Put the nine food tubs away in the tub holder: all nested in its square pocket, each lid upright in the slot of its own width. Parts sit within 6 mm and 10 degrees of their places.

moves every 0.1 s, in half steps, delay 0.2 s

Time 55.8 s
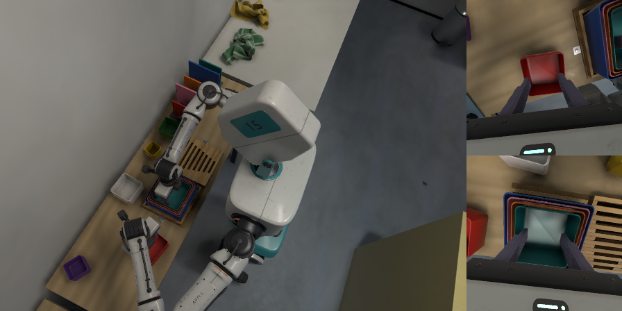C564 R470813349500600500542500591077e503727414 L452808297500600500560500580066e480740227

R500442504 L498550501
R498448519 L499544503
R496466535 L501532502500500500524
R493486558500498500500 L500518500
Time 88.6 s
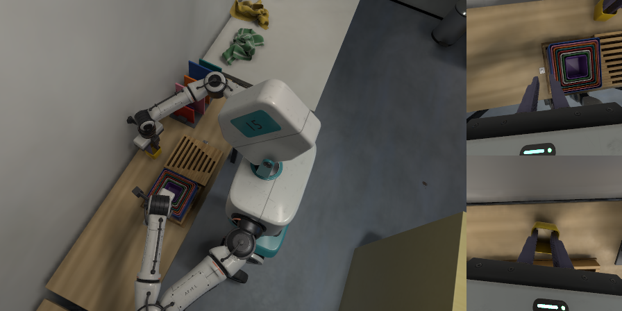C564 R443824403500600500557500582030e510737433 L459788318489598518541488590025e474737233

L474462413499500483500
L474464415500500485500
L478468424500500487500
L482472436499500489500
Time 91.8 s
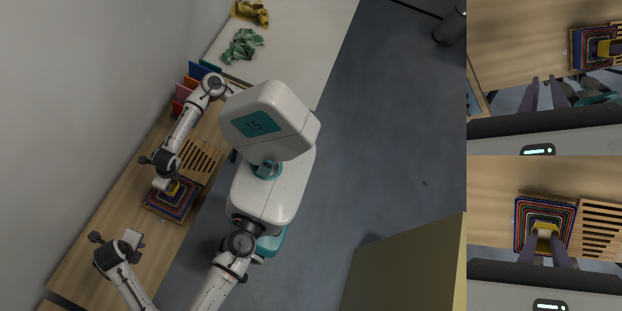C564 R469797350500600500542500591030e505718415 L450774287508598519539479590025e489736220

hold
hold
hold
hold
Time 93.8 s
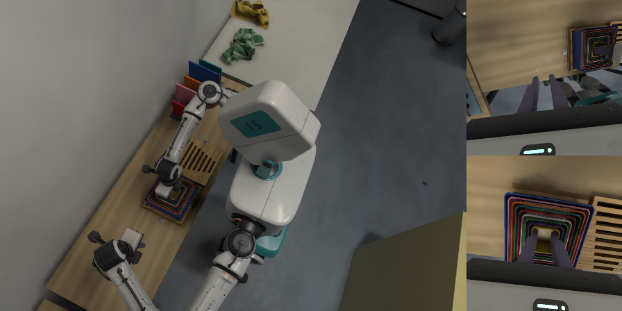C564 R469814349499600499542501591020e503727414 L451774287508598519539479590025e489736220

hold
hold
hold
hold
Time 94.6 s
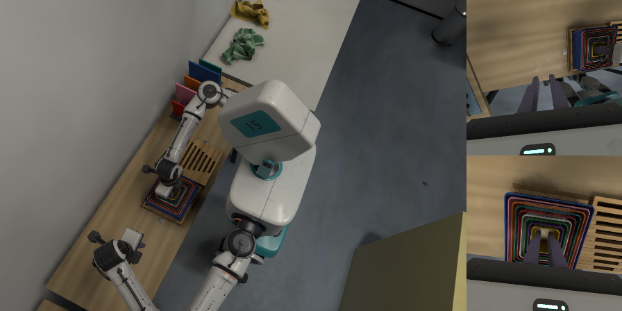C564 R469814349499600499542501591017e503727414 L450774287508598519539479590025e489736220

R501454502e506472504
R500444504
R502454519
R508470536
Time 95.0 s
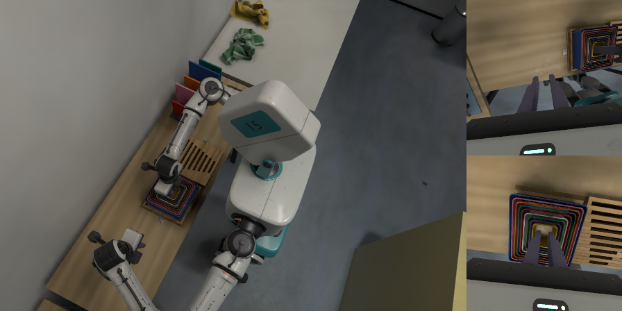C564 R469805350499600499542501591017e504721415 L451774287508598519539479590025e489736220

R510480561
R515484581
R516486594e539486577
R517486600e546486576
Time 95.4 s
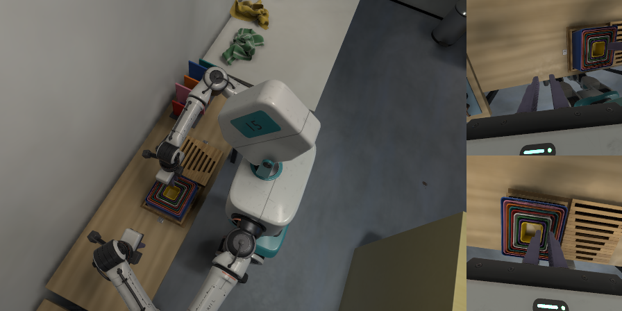C564 R472800363499600499542501591017e509718427 L450774287508598519539479590025e489736220

R518486602e552490575
R520486601
R519484599501502497500
R517484600
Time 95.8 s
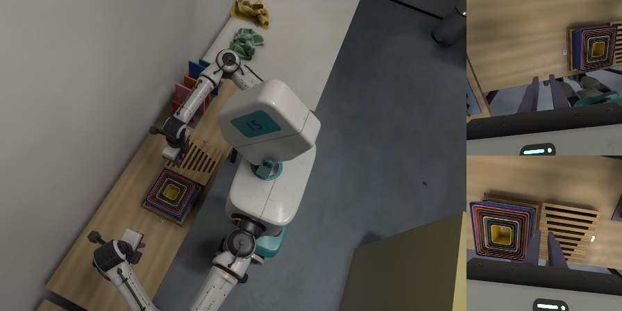C564 R476796385499600499542502591017e521716445 L450774287508598519539479590025e489736220

R517486600
R518486602e564500550
R518484602e566498544
R519484599e564502539
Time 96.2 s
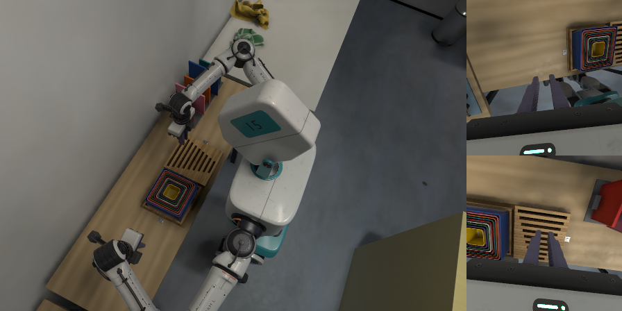C564 R479793408499600499542501591017e536717458 L450774287508598519539479590025e489736220

R519486599
R518486602502502499500
R516484603
R517484600
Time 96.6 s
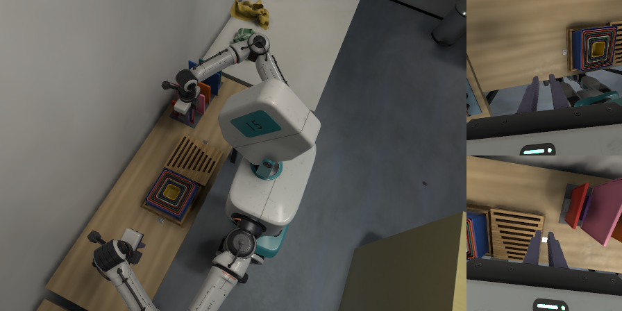C564 R483790430500600499543501590017e550719466 L450774287508598519539479590025e489736220

R517486600e546502514
R517486600
R517484600
R518484602
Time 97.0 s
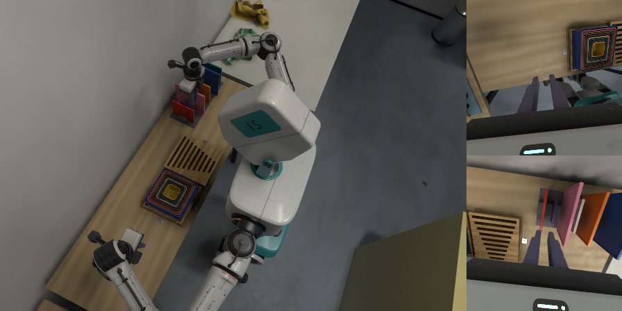C564 R487786453500600499543501590017e561720470 L451774287508598519539479590025e489736220

R518486602
R518486597502502499500
R516488587e509496500
R512490574
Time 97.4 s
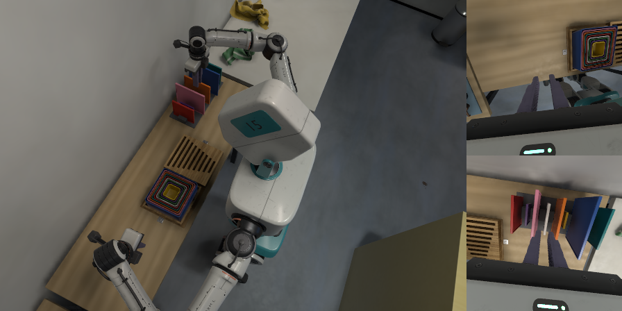C564 R491783475500600499544501590017e566722472 L451774287508598519539479590025e489736220

R509492553
R505496535
R502496519
R500498504
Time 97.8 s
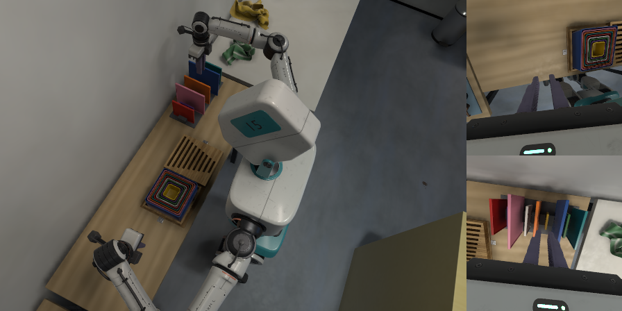C564 R493781488500600499544501590017e566722472 L451774287508598519539479590025e489736220

hold
hold
R499512498
R498524496
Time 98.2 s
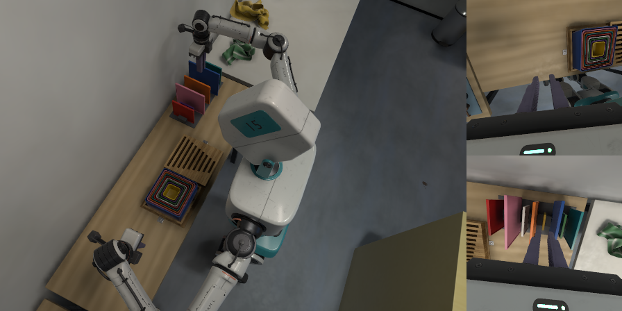C564 R493781489500600500544500590017e566722472 L450774287508598519539479590025e489736220

R499540498
R500556500
R500572500
R500582500e503520503
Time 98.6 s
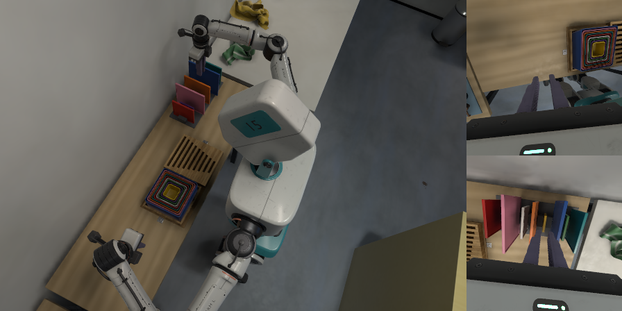C564 R493789488500600500544500590017e566725472 L451774287508598519539479590025e489736220

R500582500
R500574500
R500560500
R500546500
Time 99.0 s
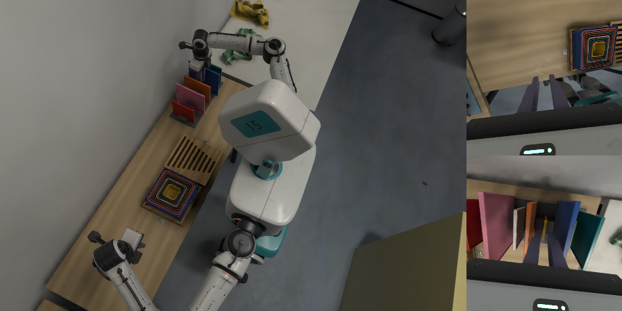C564 R493807488501600499544500590017e566730473 L451774287508598519539479590025e489736220

R500534500
R500526500501500502484
R500516500
hold
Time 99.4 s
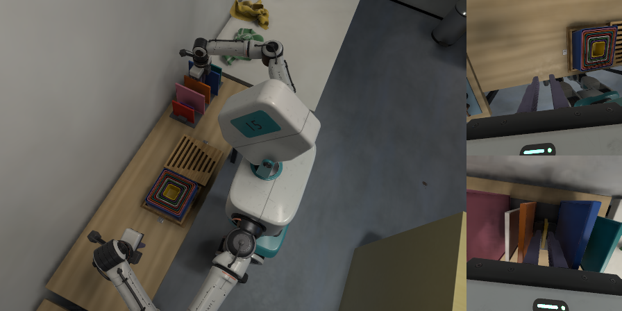C564 R493816488500600500544500590017e565733473 L450774287508598519539479590025e489736220

hold
hold
hold
hold
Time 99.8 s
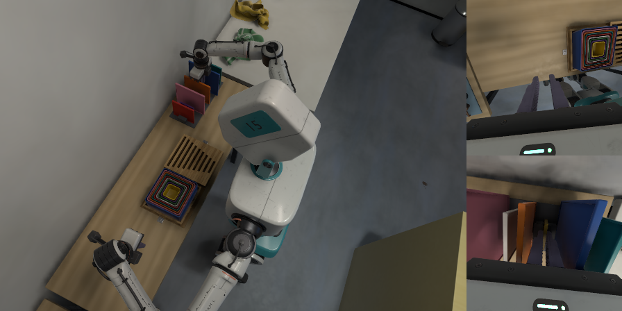C564 R493816488500600500544500590007e565733473 L450774287508598519539479590025e489736220

hold
R500486500
R500468500
R500446500e502476499 L500500500
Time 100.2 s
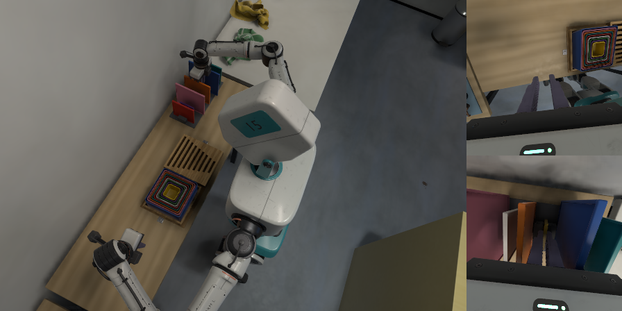C564 R493815488500600500544500590007e566733473 L450774287508598519539479590025e489736220

R500426500
R500408500
R500398500
R499394498
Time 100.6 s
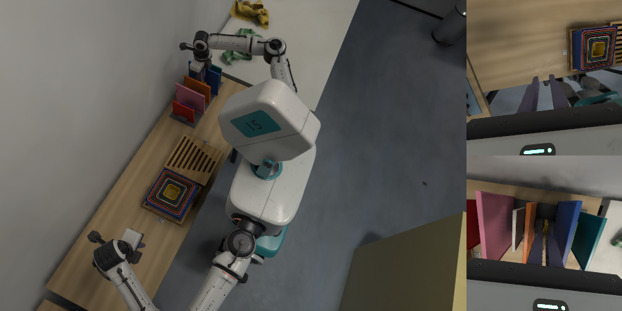C564 R493799488499600500544500590007e567728473 L450774287508598519539479590025e489736220

R501396493499496498500
R504408476499490498500e498464492
R507426457500482500500
R509454439500472500500
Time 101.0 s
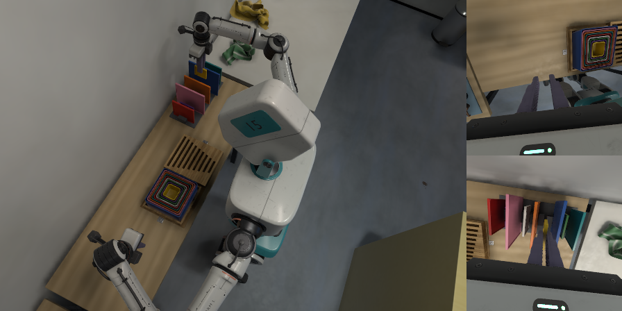C564 R494777486499600499541501591007e567721471 L450774287508598519539479590025e489736220

R512484426498466501500
R513504422498464501500
R513514417498464501500
R512520415498464501500
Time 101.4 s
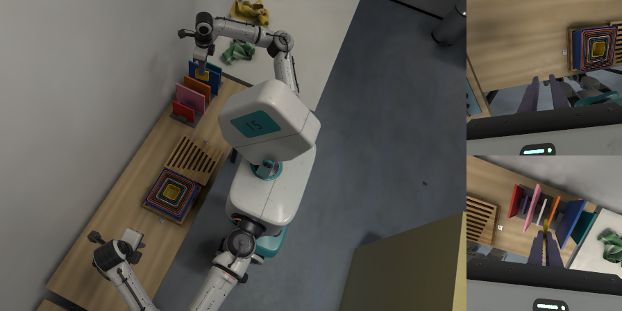C564 R496771470499600500517500599007e571719472 L450774287508598519539479590025e489736220

R513520417496464502500e509500500
R513520417496462502500
R513520417496462502500
R513520417496464502500
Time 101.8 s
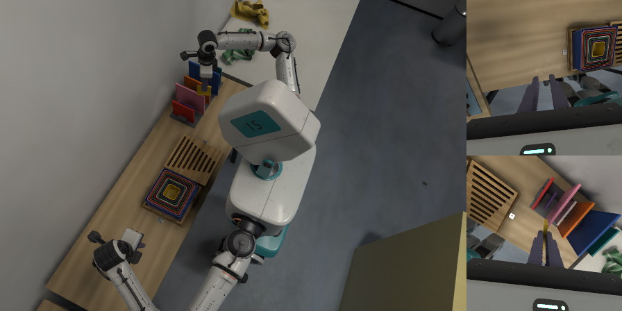C564 R499775452498600499488501599007e572720472 L450774287508598519539479590025e489736220

R513520417498464501500
R515520416498462501500
R514518415496464502500e479492497
R513518417496464502500e473490495
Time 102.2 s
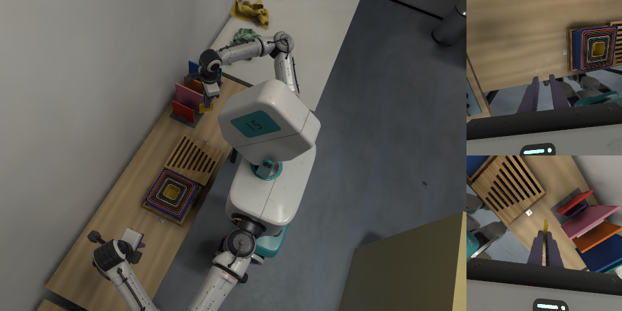C564 R502780433497600497460501592007e569720472 L450774287508598519539479590025e489736220

R513518417499464503500e465490492
R513520417499464503500e460490490
R513520417498462501500
R515520416496462502500
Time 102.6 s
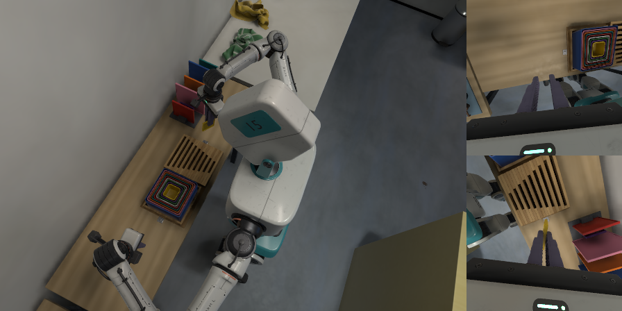C564 R505784414496600496436501577007e562718470 L450774287508598519539479590025e489736220

R513522417496464502500
R514532419498464501500
R513544422498466501500
R510556436496472502500
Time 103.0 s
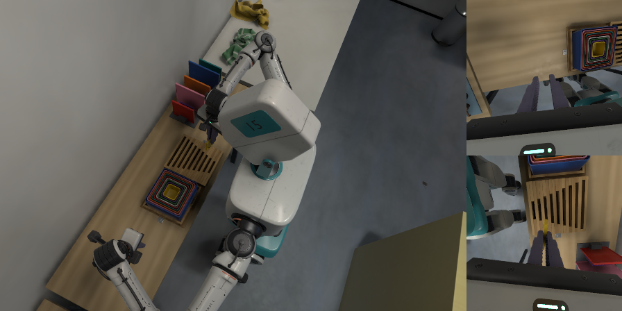C564 R509790396497600494417501556007e548717465 L451774287508598519539479590025e489736220

R507562457496482502500e456520481
R503554479498490501500
R501538493
R500524500
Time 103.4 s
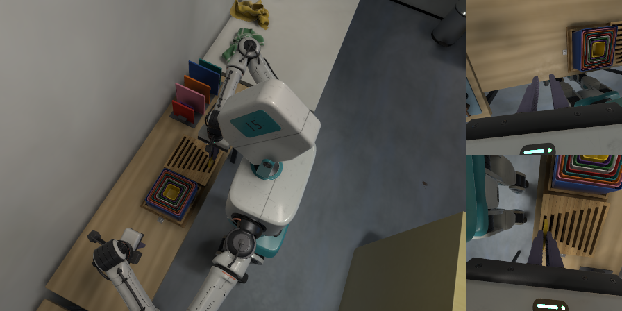C564 R510802386498600493409501542007e537721460 L450774287508598519539479590025e489735220

R500514500
hold
hold
hold
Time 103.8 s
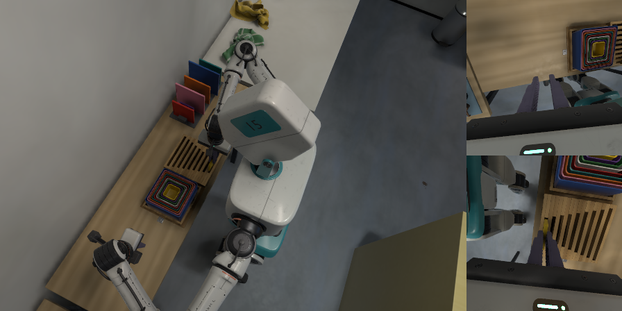C564 R510806385498600492409501542007e536723460 L450774287508598519539479590025e489735220

R497506499
R497514497
R497516499
R500514500
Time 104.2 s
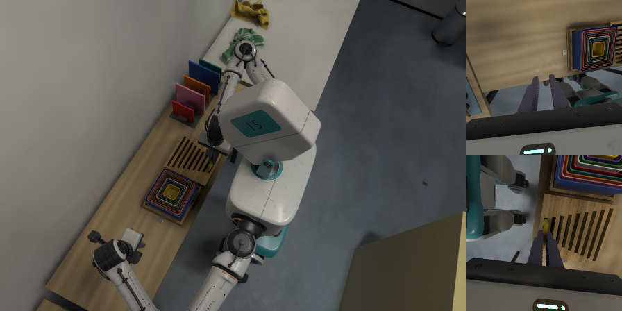C564 R510808385498600493409501542007e535724460 L450774287508598519539479590025e489735220

R501510502
R501506502
R501506502
R501508502
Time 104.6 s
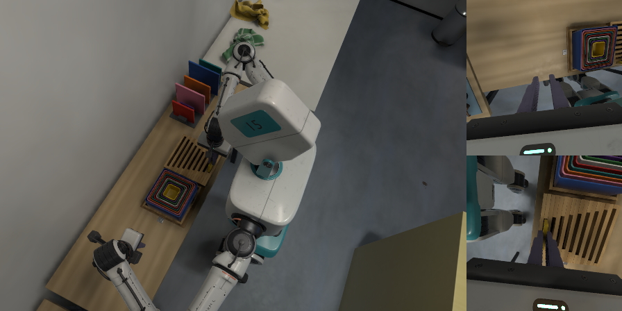C564 R510810385498600492409501542007e535725460 L450774287508598519539479590025e489735220

R501506502
R500502500
hold
hold
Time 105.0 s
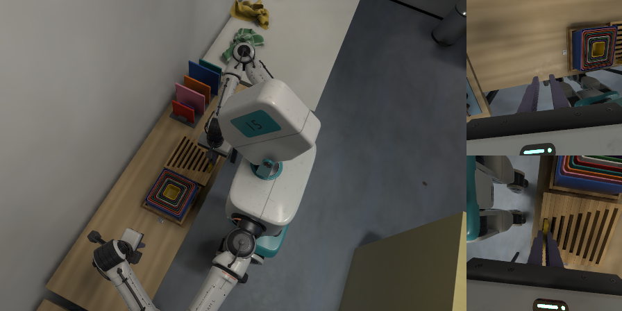C564 R510811386498600492409501542007e535726460 L450774287508598519539479590025e489735220

R499510498504500500500
R498522496508500498500
R498524495509500496500
R498522495507500497510
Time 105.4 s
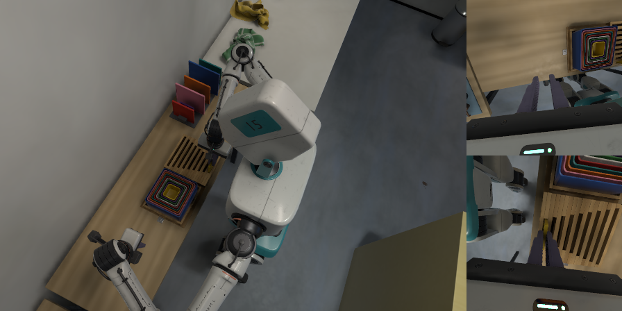C564 R510814385498600496409500542007e531727458 L451774287508598519539479590025e489735220

R499512498505500498505
hold
hold
hold
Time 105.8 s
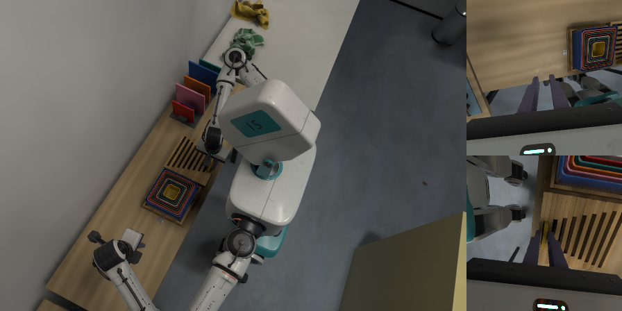C564 R510816385501600500409500542017e527728454 L450774287508598519539479590025e489735220

hold
hold
hold
R500486500
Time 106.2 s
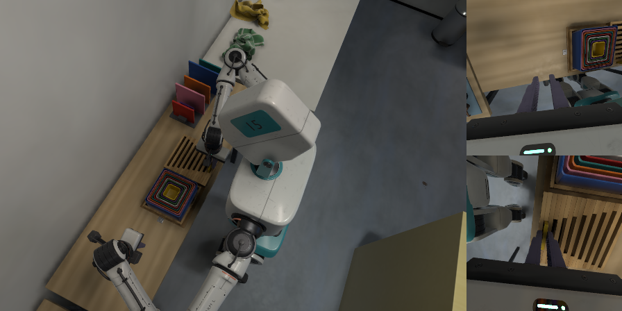C564 R510816385500600500409500542012e527728454 L450774287508598519539479590025e489735220

R500470500
R499458503500502500500
R497454508500504500500e516470506
R493464519500512500500e523474512
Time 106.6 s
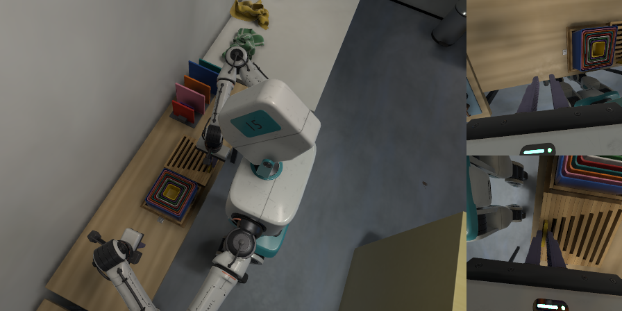C564 R510811385500600500409500543012e529724455 L450774287508598519539479590025e489735220

R487476530500518500500
R482482543500526500500
R479484551500532500504
R477484555502534499500
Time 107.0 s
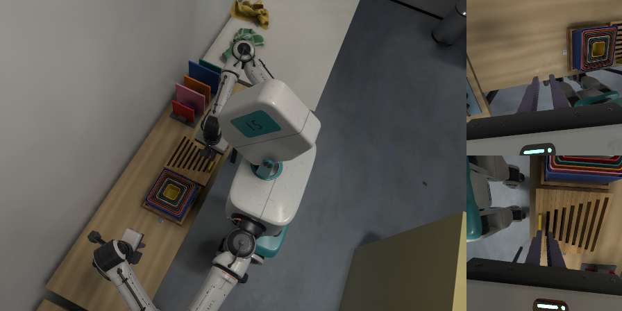C564 R507804391500600499416500554012e535721459 L450774287508598519539479590025e489736220

R477484555502534499500
R477484556500534500500
R476484557500534500500
R476484557500536500500
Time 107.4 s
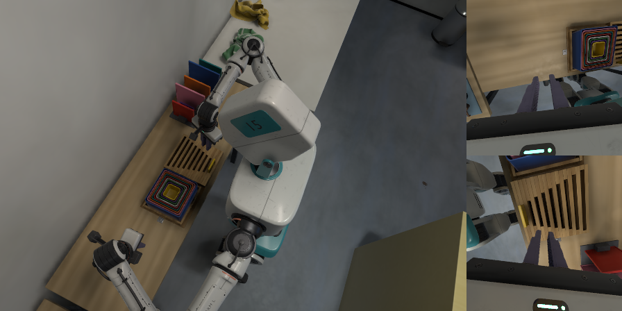C564 R502800403500600499433500575016e544721465 L450774287508598519539479590025e489735220

R477482555502536499500
R477482555502534499500e523490507
R476484557500534500500
R476482557501534502500
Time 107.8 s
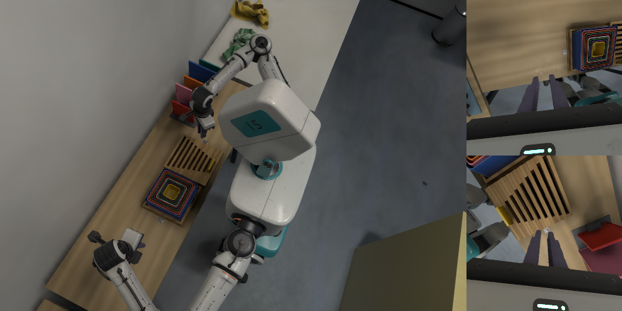C564 R496797416501600499456501590016e551720467 L450774287508598519539479590025e489736220

R477482556503536501500
R477482555502536499500
R475484555500534500500
R475484555501534502500
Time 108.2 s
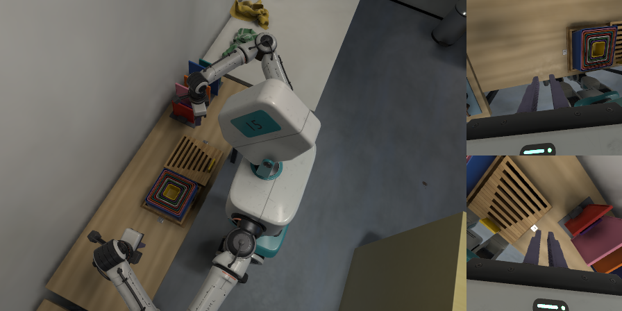C564 R491793429500600499483501598016e554720468 L450774287508598519539479590025e489736220

R477482556502534499500
R477482556502534499500
R475484555501534502500e498488496
R475484555501536502500e498488496
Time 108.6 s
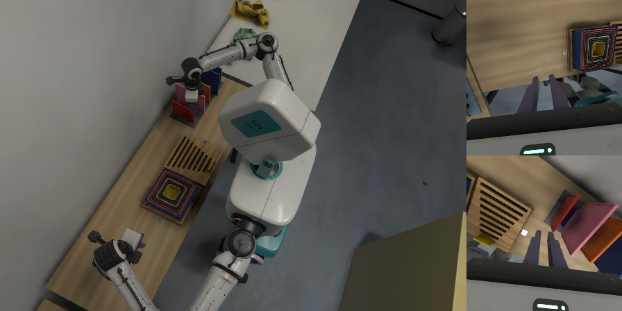C564 R485789441500600499509501600016e555720469 L450774287508598519539479590025e489736220

R478482554502534499500
R480486549502530499500
R482488541501526502500
R487490530501518502500
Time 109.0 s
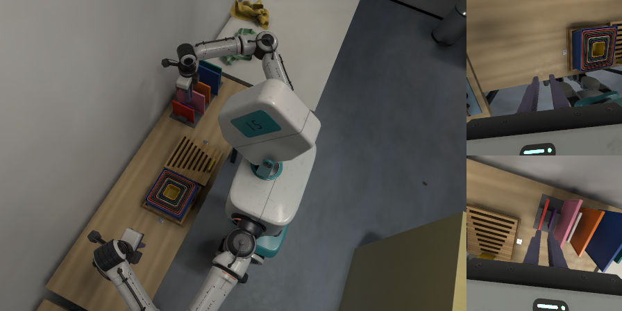C564 R480785453500600499534500594016e554718468 L450774287508598519539479590025e489736220

R491494519502512499500
R495498509
R499500503
hold
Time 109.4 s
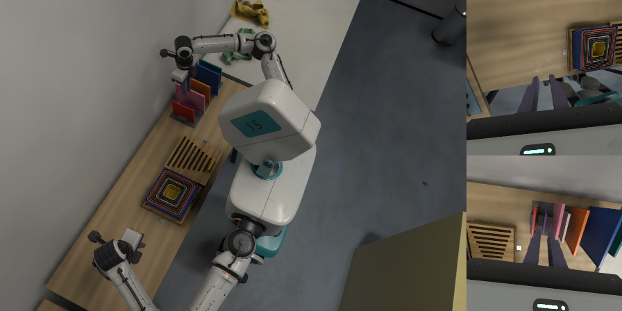C564 R478784458500600500544500590016e553718467 L450774287508598519539479590025e489736220

hold
R498512501
R496528502
R496548502500498500500
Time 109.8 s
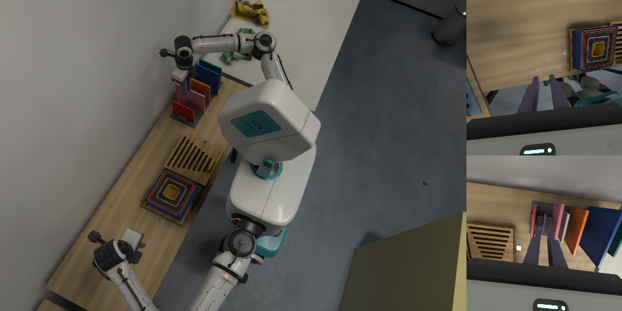C564 R478785458500600500544500590016e553718467 L450774287508598519539479590025e489736220

R498564501
R500576500
R500580500e497524503
R500570500
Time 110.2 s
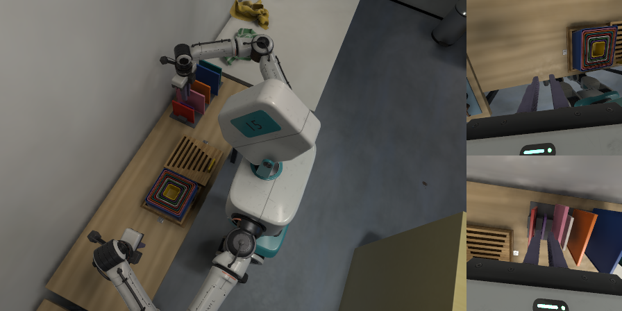C564 R478798458501600500543500590016e552724468 L450774287508598519539479590025e489736220

R499554498
R500540500
R500528500501500502484
R500516500
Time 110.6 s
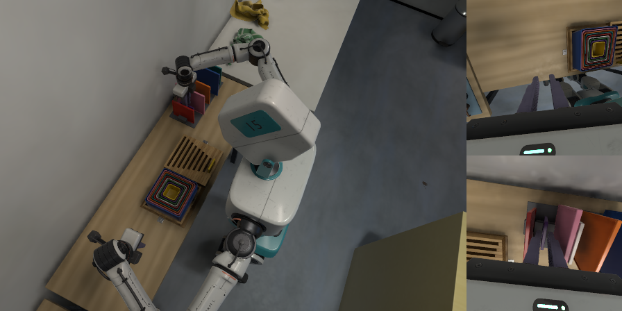C564 R478811458500600500543500590016e550728468 L450774287508598519539479590025e489736220

hold
R500502500
hold
hold
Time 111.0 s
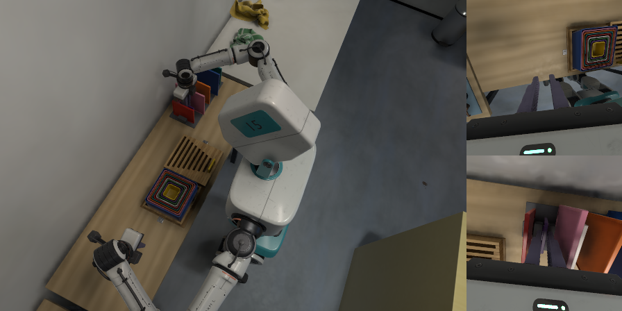C564 R478813458500600500543500590007e550729469 L450774287508598519539479590025e489736220

hold
hold
R500486500
R500470500
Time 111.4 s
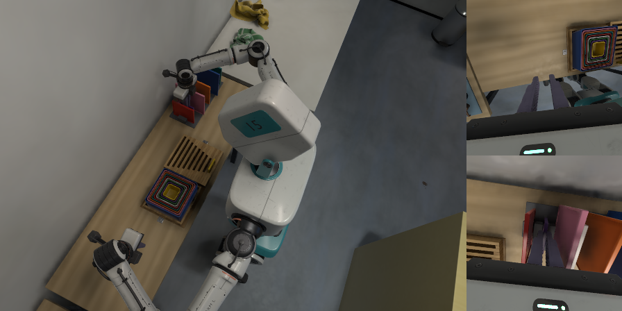C564 R478813458500600501543500590007e550729469 L450774287508598519539479590025e489736220

R500448500
R500430500e505470498
R500414500e506462495
R501406497499498498500e504466494
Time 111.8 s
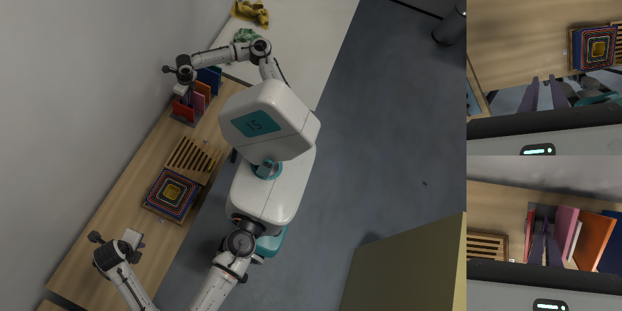C564 R478802458499600500543500590007e552725469 L450774287508598519539479590025e489736220

R505412487499492498500e506470495
R511428475500484500500e506470495
R514454463500476500500
R518476452498470501500
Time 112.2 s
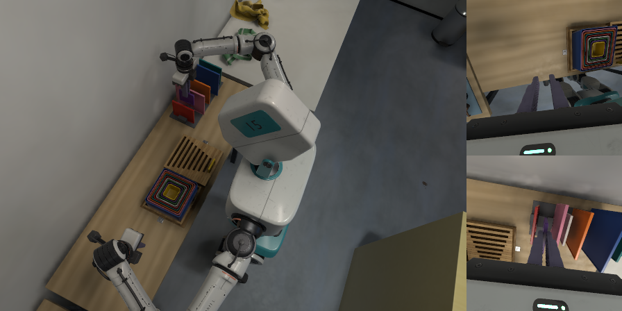C564 R479783455499600500537500593007e554718467 L450774287508598519539479590025e489736220

R519494450498468501500
R520506447498466501500
R521516444498464501500
R521520444501464502500
